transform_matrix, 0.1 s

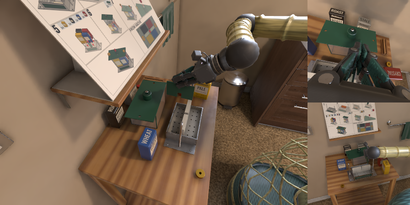R 712 106 202, 78 9 -62, 12 -99 1, 3. Camera 541 567 581, 38 -59 -71, -87 -49 -7
matrix: 0.616 0.122 0.778 0.712 0.082 -0.993 0.090 0.106 0.784 0.008 -0.621 0.202; gripper: 0.003

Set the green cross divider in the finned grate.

matrix: 0.626 0.152 0.765 0.679 0.100 -0.988 0.115 0.138 0.773 0.004 -0.634 0.192; gripper: 0.000
